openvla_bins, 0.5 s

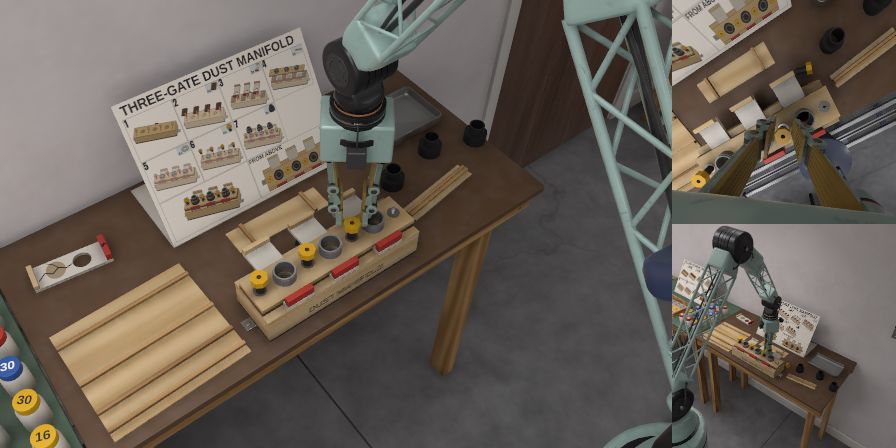R 30 -23 1298, -2 65 76, 100 2 0, 33. Camera 1117, 1 -64 -77

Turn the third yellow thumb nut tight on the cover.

132 141 117 128 128 128 47
